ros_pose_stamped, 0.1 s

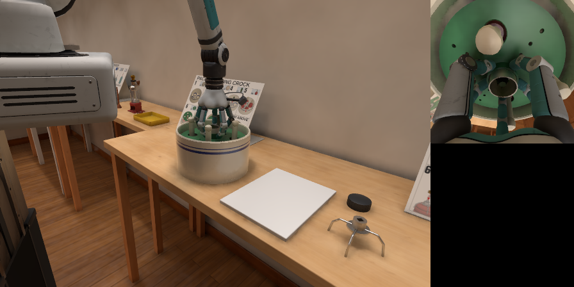R 461 317 994, 0 0 -100, -99 11 0, 51, tips 0 -32 146, 32 -10 146, 20 28 146, -20 27 146, -31 -10 146. Base. Camera 170 -446 1269, 34 87 -36, 93 -36 2
pose: {position: {x: 0.4613, y: 0.3170, z: 0.9941}, orientation: {x: 0.665, y: -0.747, z: 0.001, w: 0.002}}
gripper: {position: 0.0507}
thumb: {thumb_x: 0.0000, thumb_y: -0.0322, thumb_z: 0.1461}
index: {index_x: 0.0319, index_y: -0.0097, index_z: 0.1463}
middle: {middle_x: 0.0199, middle_y: 0.0277, middle_z: 0.1461}
ring: {ring_x: -0.0196, ring_y: 0.0275, ring_z: 0.1461}
little: {little_x: -0.0311, little_y: -0.0097, little_z: 0.1461}
base: {forward: 0.0000, left: 0.0000, turn_left: 0.000}

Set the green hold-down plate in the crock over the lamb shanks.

pose: {position: {x: 0.4609, y: 0.3174, z: 0.9931}, orientation: {x: 0.665, y: -0.747, z: 0.001, w: 0.001}}
gripper: {position: 0.0454}
thumb: {thumb_x: 0.0000, thumb_y: -0.0318, thumb_z: 0.1456}
index: {index_x: 0.0310, index_y: -0.0092, index_z: 0.1459}
middle: {middle_x: 0.0194, middle_y: 0.0272, middle_z: 0.1457}
ring: {ring_x: -0.0186, ring_y: 0.0270, ring_z: 0.1457}
little: {little_x: -0.0307, little_y: -0.0092, little_z: 0.1457}
base: {forward: 0.0001, left: 0.0000, turn_left: 0.000}
